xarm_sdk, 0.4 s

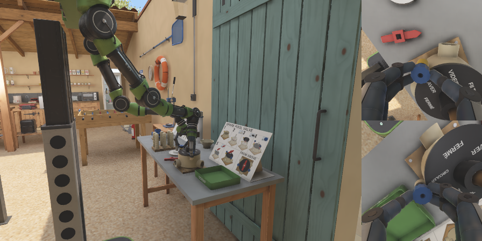R 575 -89 929, 4 7 -100, 52 85 8, 21, tips 0 -20 144, 12 18 146, -12 17 146. L 578 73 929, -8 5 -100, 82 -56 -9, 21, tips 0 19 144, 12 -19 146, -12 -18 146. Base. Camera 50 -1155 1329, 39 91 -17, 92 -39 -1
right.set_servo_cartesian([575.4, -89.1, 929.0, 175.3, -0.5, 148.6])
right.set_gripper_position(140)
right.move_thumb(0.0, -20.1, 144.1)
right.move_index(11.5, 18.2, 146.0)
right.move_middle(-11.5, 17.3, 145.9)
left.set_servo_cartesian([577.7, 73.2, 929.3, -174.6, 0.4, 55.9])
left.set_gripper_position(140)
left.move_thumb(0.0, 19.4, 144.3)
left.move_index(11.5, -18.6, 146.2)
left.move_middle(-11.5, -18.4, 146.4)
base.move(0.0, 0.0, 0.0)

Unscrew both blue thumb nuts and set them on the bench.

right.set_servo_cartesian([574.8, -88.9, 929.7, 175.3, -0.4, 135.3])
right.set_gripper_position(173)
right.move_thumb(0.0, -23.0, 144.6)
right.move_index(11.5, 21.9, 146.5)
right.move_middle(-11.5, 20.9, 146.4)
left.set_servo_cartesian([577.9, 74.5, 930.0, -174.7, 0.3, 42.2])
left.set_gripper_position(176)
left.move_thumb(0.0, 23.2, 144.6)
left.move_index(11.5, -21.5, 146.7)
left.move_middle(-11.5, -21.2, 147.0)
base.move(0.0, -0.1, 0.0)
